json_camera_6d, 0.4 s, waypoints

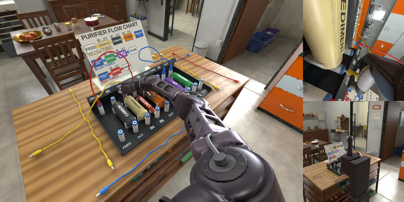R -159 -71 781, -52 -19 83, -82 37 -43, 3, tips 14 28 90, 15 48 92, 5 38 52, -8 36 47, -19 35 42. Base. Head -41 46. Camera 616, 0 -70 -72
{"arm": {"position": [-0.159, -0.071, 0.781], "rotation": [0.231, 0.909, 0.348, -0.824, 0.373, -0.427], "gripper": 0.003, "thumb": [0.014, 0.028, 0.090], "index": [0.015, 0.048, 0.092], "middle": [0.005, 0.038, 0.052], "ring": [-0.008, 0.036, 0.047], "little": [-0.019, 0.035, 0.042]}, "base": [0.000, 0.000, 0.000], "head": [-0.710, 0.798]}

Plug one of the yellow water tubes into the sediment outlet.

{"arm": {"position": [-0.157, -0.062, 0.789], "rotation": [0.233, 0.909, 0.345, -0.824, 0.373, -0.426], "gripper": 0.000, "thumb": [0.017, 0.046, 0.080], "index": [0.020, 0.030, 0.077], "middle": [0.005, 0.037, 0.053], "ring": [-0.008, 0.036, 0.047], "little": [-0.018, 0.035, 0.043]}, "base": [0.000, 0.000, 0.000], "head": [-0.710, 0.798]}
